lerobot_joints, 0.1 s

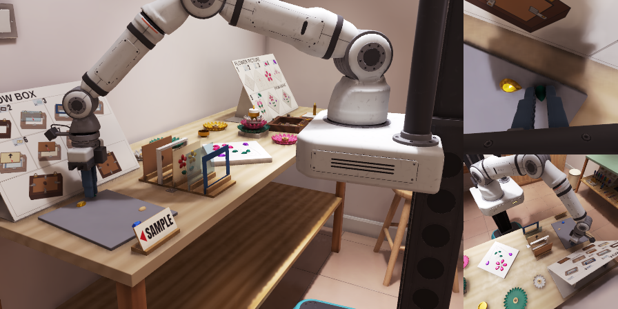R joints -27 65 70 0 45 10, 655 305 789, 0 0 -100, 29 -96 0, 13. Torso joints 543. Base. Camera -43 1089 1200, 36 -88 -31, -93 -37 0
{"j1.pos": -27.1, "j2.pos": 65.3, "j3.pos": 69.5, "j4.pos": 0.0, "j5.pos": 45.1, "j6.pos": 10.2, "grip.pos": 12, "t1.pos": 543.3, "forward.pos": 0.0, "left.pos": 0.0, "turn_left.pos": 0.0}

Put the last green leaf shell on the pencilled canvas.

{"j1.pos": -27.1, "j2.pos": 65.7, "j3.pos": 69.4, "j4.pos": 0.0, "j5.pos": 45.0, "j6.pos": 10.2, "grip.pos": 12, "t1.pos": 543.3, "forward.pos": 0.0, "left.pos": 0.0, "turn_left.pos": 0.0}
